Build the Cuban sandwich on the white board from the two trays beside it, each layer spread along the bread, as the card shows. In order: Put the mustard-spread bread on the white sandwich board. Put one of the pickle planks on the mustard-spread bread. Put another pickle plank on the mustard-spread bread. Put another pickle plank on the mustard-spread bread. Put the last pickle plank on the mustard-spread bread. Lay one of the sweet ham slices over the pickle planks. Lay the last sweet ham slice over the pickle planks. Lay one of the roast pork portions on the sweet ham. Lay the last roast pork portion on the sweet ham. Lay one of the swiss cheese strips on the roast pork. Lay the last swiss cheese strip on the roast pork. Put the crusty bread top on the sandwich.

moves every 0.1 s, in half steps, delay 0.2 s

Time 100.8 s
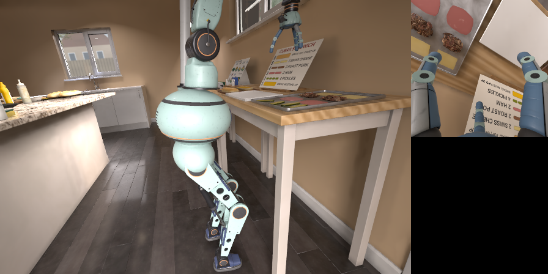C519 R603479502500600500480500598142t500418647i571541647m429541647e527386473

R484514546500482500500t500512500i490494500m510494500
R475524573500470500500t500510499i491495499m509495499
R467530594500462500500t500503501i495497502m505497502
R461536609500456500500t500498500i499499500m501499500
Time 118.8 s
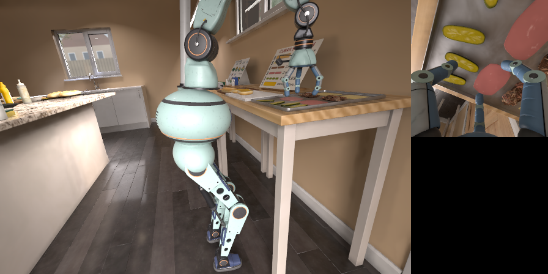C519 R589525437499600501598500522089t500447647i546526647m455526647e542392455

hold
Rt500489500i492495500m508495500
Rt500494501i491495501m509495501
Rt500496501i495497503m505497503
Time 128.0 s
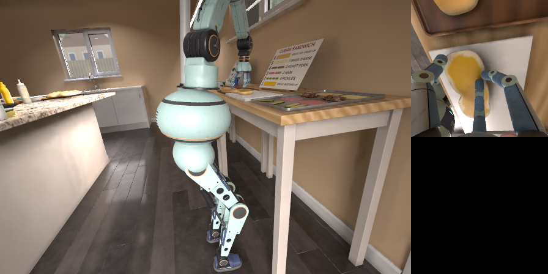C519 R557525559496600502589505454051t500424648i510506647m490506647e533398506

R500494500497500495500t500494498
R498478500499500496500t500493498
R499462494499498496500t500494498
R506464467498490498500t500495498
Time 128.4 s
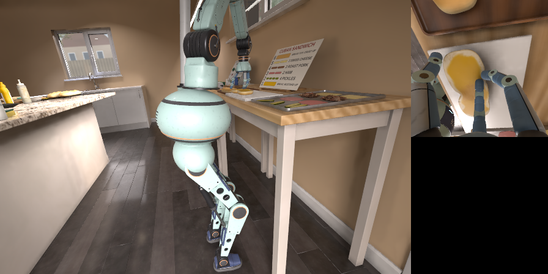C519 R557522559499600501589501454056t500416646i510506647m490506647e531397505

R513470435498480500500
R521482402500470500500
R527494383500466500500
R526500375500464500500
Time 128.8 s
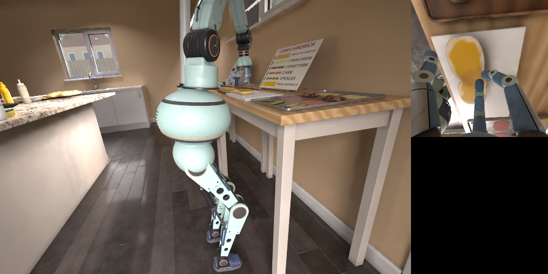C519 R560516545500600500594500467059t500411644i510506647m490506647e529391494

R526500375498462500500
R526500373498462500500
R529500371498462500500
R528500373498462500500
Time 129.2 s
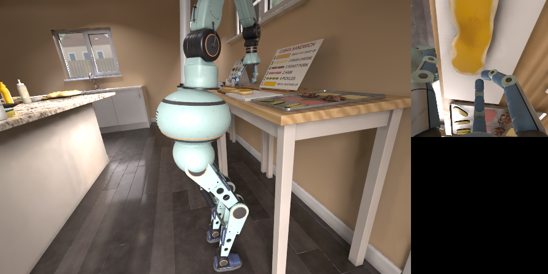C519 R565516518499600501600501494059t500411644i510506647m490506647e526386481

R528500373498462498500
R526500375498462498500
R527500371498462500500
R529500371496462499500
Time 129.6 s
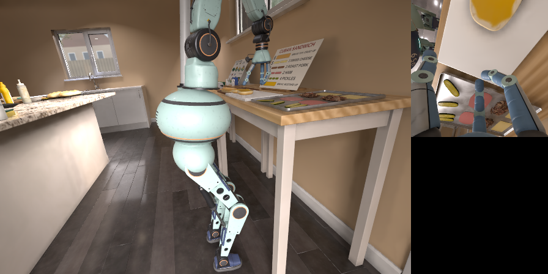C519 R571516491500600502597500523059t500411644i510506647m490506647e523384471

R528504373496462499500
R524522384496468499500
R521540400498478500500
R517544426498486500500
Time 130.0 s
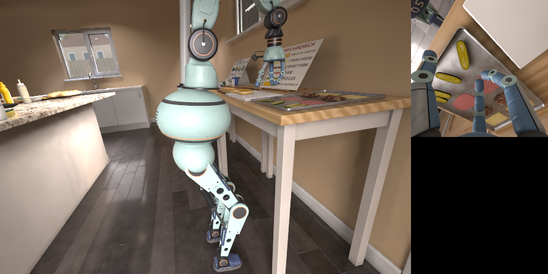C519 R576518464500600501588500548059t500411644i510506647m490506647e527385466

R511536451496492499500
R506522477
hold
hold
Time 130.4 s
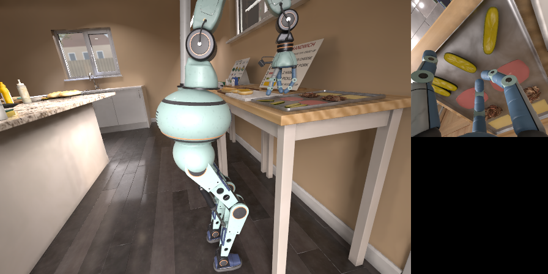C519 R579525452500600500584500554059t500411644i510506647m490506647e536389462

hold
hold
R487506492497500506500
R473514483494500511500
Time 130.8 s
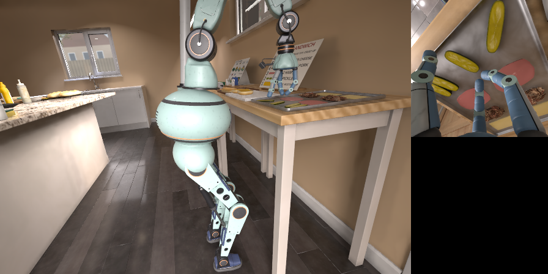C519 R579526452500600500584500554059t500411644i510506647m490506647e536389462

R469516480492500513500
R473516483492500513500
R482518489
R493518495497500504500
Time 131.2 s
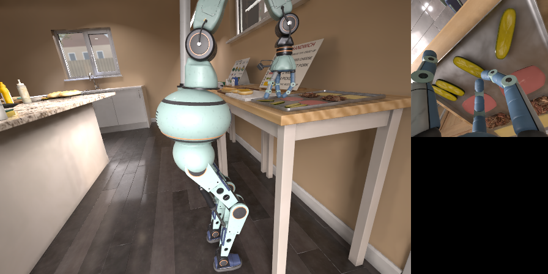C519 R573528449492600495584509554059t500411644i510506647m490506647e539390461

R500516500
R502516502
R506510503
R509506506
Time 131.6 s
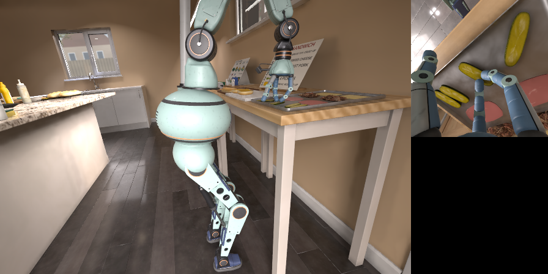C519 R572532448489599493583513554058t500411644i510505646m490504646e542392461

R511506508
R513506508i500502501
hold
hold
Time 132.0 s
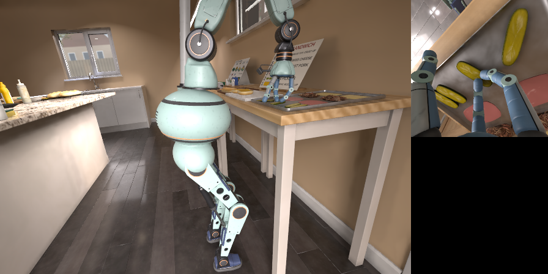C519 R573532449489599493583513554058t500411644i510504646m490502645e544392461

hold
hold
hold
R502492500500500498500
R504478503503500496500
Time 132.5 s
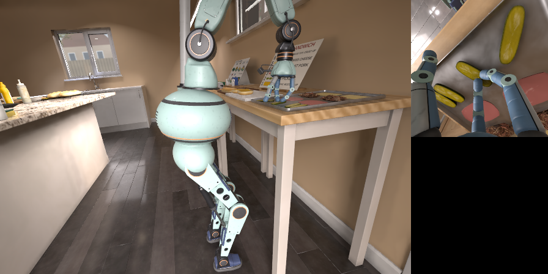C519 R574532449490599493583512554058t500411644i510504646m490502645e544392461

R509470506508500489500
R516468511511500482500
R526478517509500485500
R531492520
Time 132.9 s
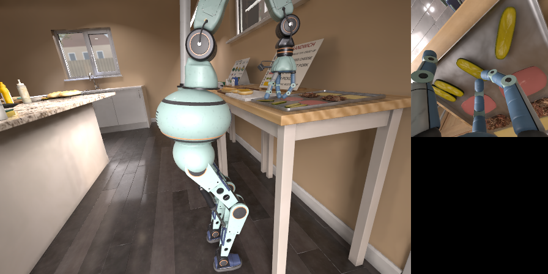C519 R577526451499600499584502554059t500411644i510506647m490505647e537389461

R522500514
hold
hold
hold
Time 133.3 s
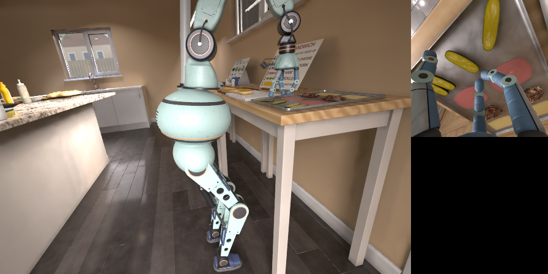C519 R581526454500600500584500554059t500411644i510506647m490506647e537389462

hold
hold
R500520498500504500500
R499538496500508502500
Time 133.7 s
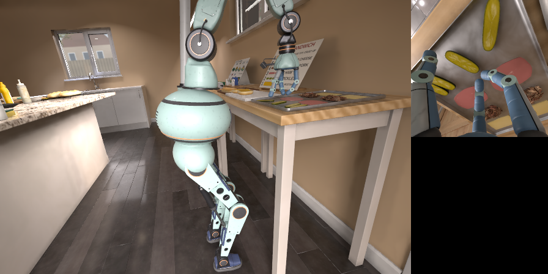C519 R581526454500600500584500554059t500411644i510506647m490506647e537389462

R501538496
R500526498
R500514500
hold
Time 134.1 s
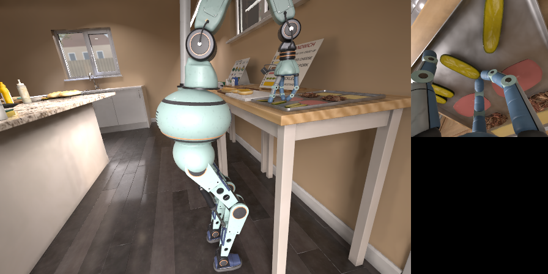C519 R581533453499600500586501551059t500411644i510506647m490505646e544393461

hold
Rt500505501i501501501m499502501
Rt500512505i501502502
Rt500515505m499503502
Rt500515504i502503502m499504502
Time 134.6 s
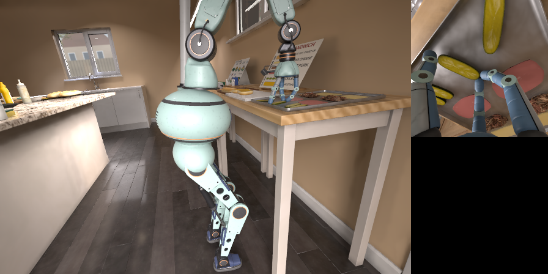C519 R581533453499600500586501551056t500414645i510505646m490505646e544393461

Rm498503502
Rt500512502i503502502m498502502
Rt500511501i504501501m497501502
Rt500512501m496500502
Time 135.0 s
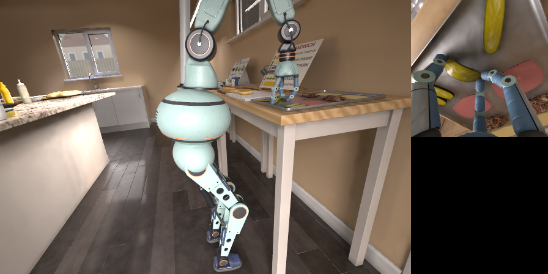C519 R581533453499600500586501551046t500430650i510506647m491507647e544393461

R500506502
Rt500510500i500499500m498499500
Rt500510499i499499499m497498499
Rt500510499i498498499
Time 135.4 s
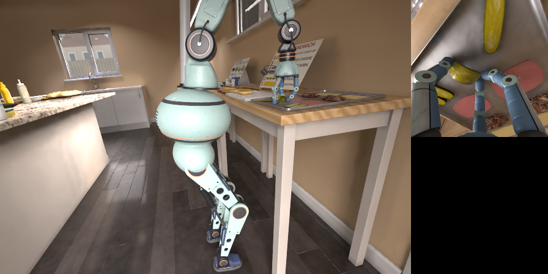C519 R581533453499600499586501551041t500440650i511506647m490506647e544393461

Rt500511498
Rt500513498
Rt500514497i500499501m500501501
hold
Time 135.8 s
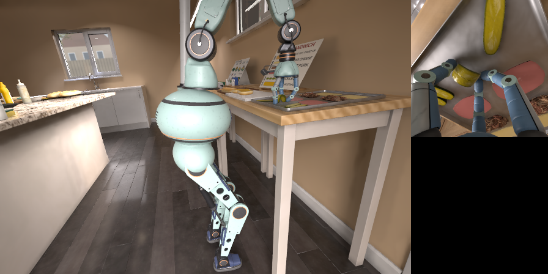C519 R580533453498600499586502551034t500448648i509505646m489505646e544393461

Rt500502499i502502502m502503502
Rt500498500i504504502m504504501
Ri505505502m504505501
Rt500498500i505506502m503506501
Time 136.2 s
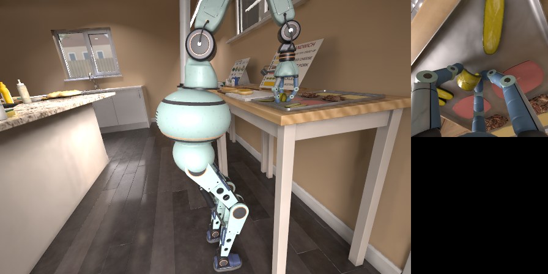C519 R581533453499600500586501551027t500457646i509505646m491505646e544393461

Ri505507502m499505502
Ri505506503m495503503
R500502500
R502494500500500498500
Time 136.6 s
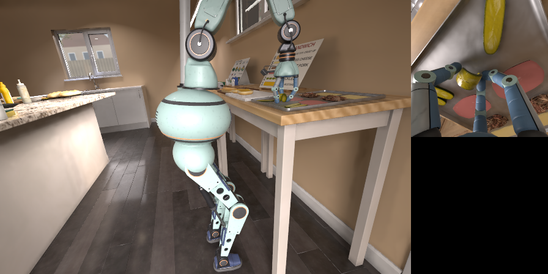C519 R580533453499600500586501551030t500454646i511508646m494508646e544393461

R502480502
R499454506500502500500i497495498m499496498
R495436517500506500500
R490432547500514500500
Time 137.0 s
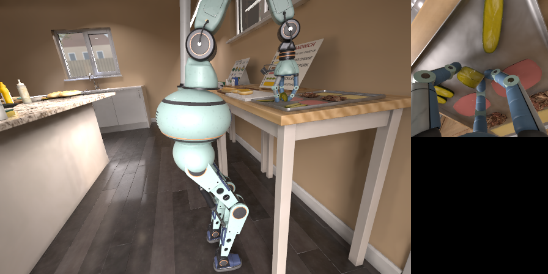C519 R581529454500600500586500551037t500454646i514511649m489510649e539390462

R482440578500520500500
R478466602502528500500
R474490615502532500500
R473500619502534502500
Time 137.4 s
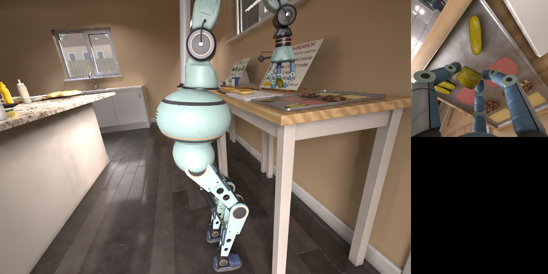C519 R578516466501600499592500540031t500454646i511506647m489506647e525384467

R473502621502534500500
R472502623502534500500
R473500621504534501500
R473502621504534501500
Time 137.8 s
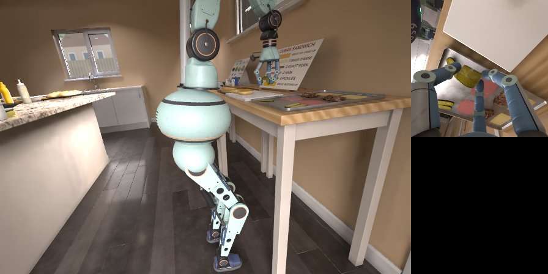C519 R572516491501600499599500516031t500454646i511506647m489506647e524384473

R471502621502534500500
R470502623502534502500
R472502623504534503500
R473502621504534501500
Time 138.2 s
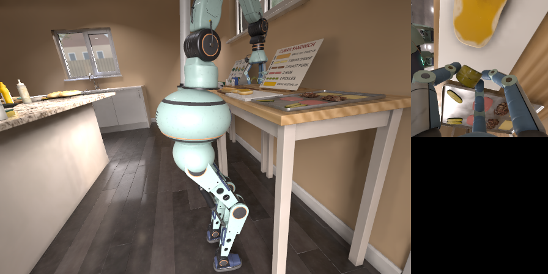C519 R566515517501600499600499490031t500454646i511506647m489506647e526387482

R473502619502534500500
R471504619502534500500
R475512607504530503500
R482532578505520507500
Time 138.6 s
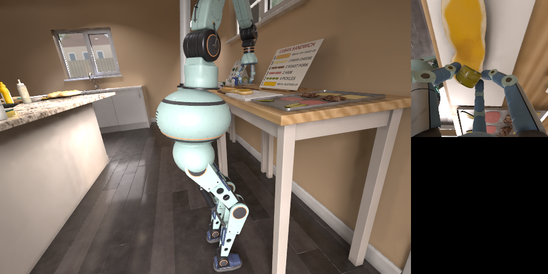C519 R561515543500600499594499465031t500454646i511506647m489506647e528391495

R492548547505508509500
R498548522505502507500
R499534506
R498516500
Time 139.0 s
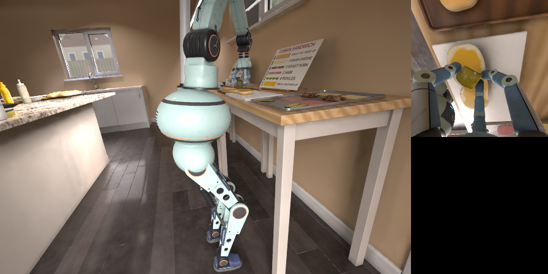C519 R557522558496600501589504454031t500454646i511506647m489506646e533398505

R500504500
hold
hold
hold
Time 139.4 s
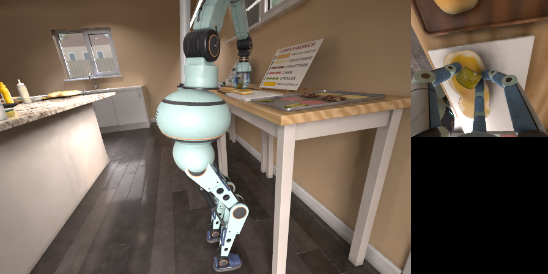C519 R557525559495600502589505454031t500454646i511506647m490506646e533399506

Rt500485500
Rt500491501
Rt500494501
Rt500497501
Rt500496501
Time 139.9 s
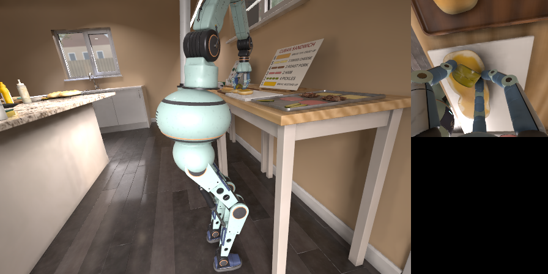C519 R557526559495600502589505454038t500444647i511506646m490506646e533399506

Rt500496501
Rt500496501
Rt500495501
Rt500495500
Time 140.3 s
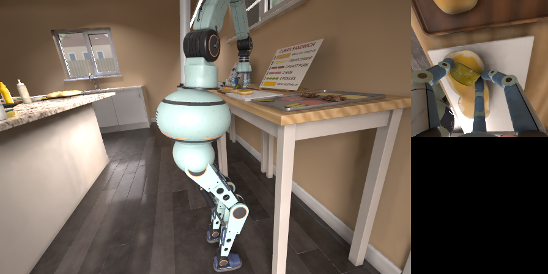C519 R557526559495600502589505454042t500438648i510506646m490506646e533399506

Rt500494500
Rt500494500
Rt500495500
Rt500495499
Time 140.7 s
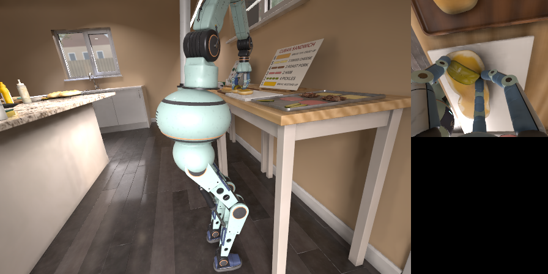C519 R557526559495600502589505454046t500431648i510506646m490506646e533399506

Rt500494499
Rt500495499
Rt500496499
Rt500496499
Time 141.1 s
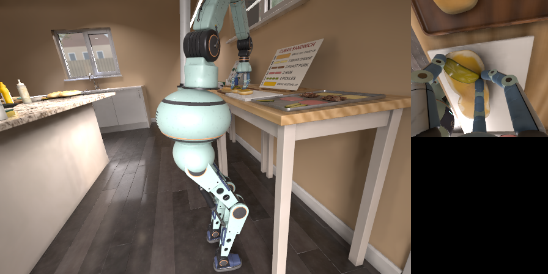C519 R557526559495600502589505454051t500423647i510506646m490506646e533399506

Rt500496499
Rt500496499
Rt500496499
R500498500498502498500t500496499
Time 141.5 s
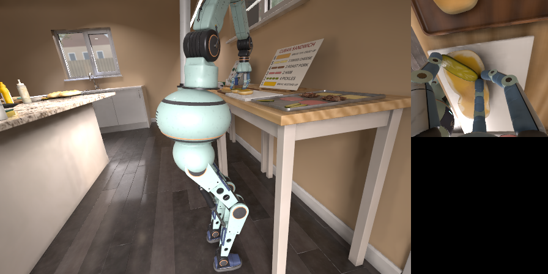C519 R557526559495600502589505454055t500418646i510506646m490506646e533399506

R498498500499502496500t500496499
R498496502497500495500t500496499
R500484500497498495500
R500464500499498496500
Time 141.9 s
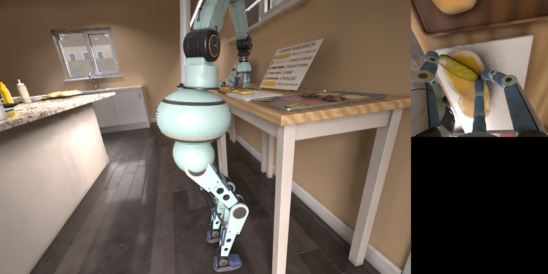C519 R557525559498600501588502453059t500412645i510506646m490506646e533398507

R504460474498494498500
R515468436500486500500
R523482401500476500500
R529492381500470500500
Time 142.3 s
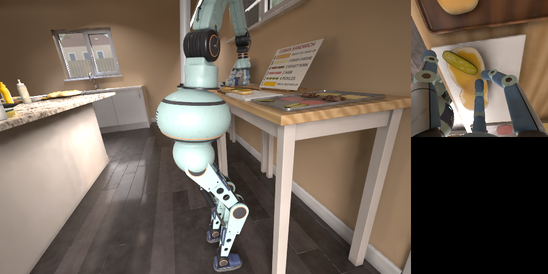C519 R559518552500600500591500459060t500410644i510506646m490506646e530393499

R530498375498468500500
R531500369498468500500
R529500367498468500500
R529500371498468498500
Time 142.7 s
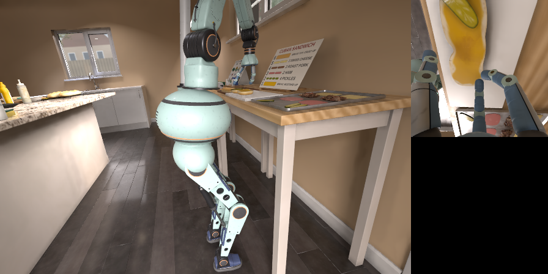C519 R565517525499600501598501481060t500410644i510506646m490506646e528388484

R531500367498466498500
R531500369498468500500
R531500367498468500500
R531500367496468499500
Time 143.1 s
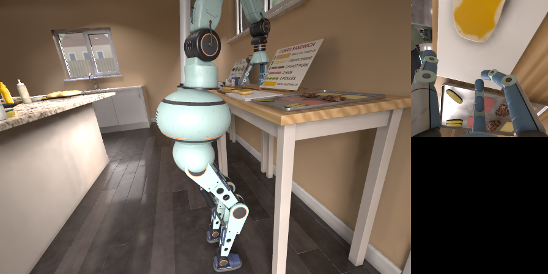C519 R570517501500600501600500503060t500410644i510506646m490506646e525385473

R533500368496466499500
R531502369496466499500
R531502367498468500500
R533500370498468500500
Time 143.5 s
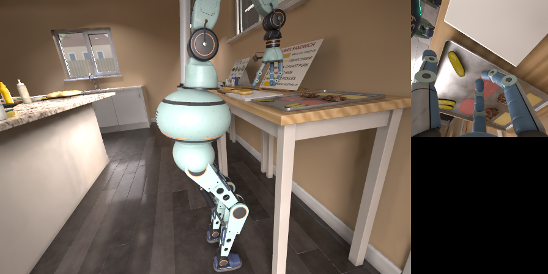C519 R577517472500600501596500527060t500410644i510506646m490506646e526385467

R530512375496472499500
R526530387496476499500
R522540410498484500500
R515540436498490500500
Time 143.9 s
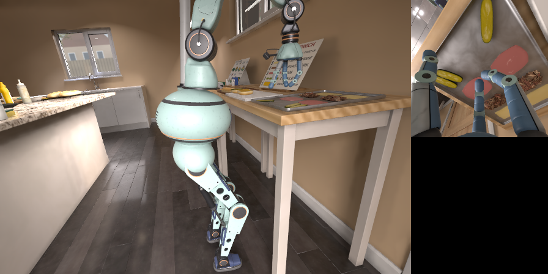C519 R583520442500600501587500550060t500410644i510506646m490506646e535388458

R509528463
hold
R502502498
hold
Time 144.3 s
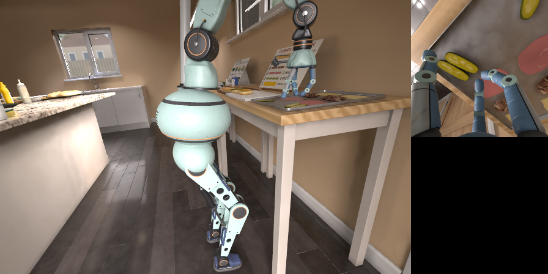C519 R586525433500600501584500554060t500410644i510506646m490506646e541392453

R500502500
hold
hold
R500502500
R500518500
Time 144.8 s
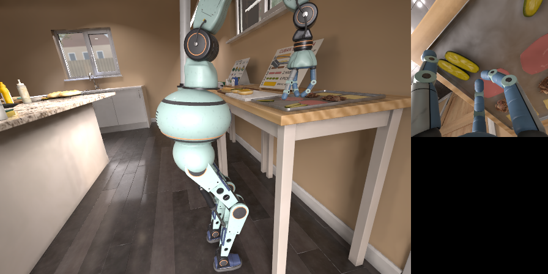C519 R586526433500600500584500554060t500410644i510506646m490506646e542392453

R500536498498502502500
R500536498
R500528500
R500514502
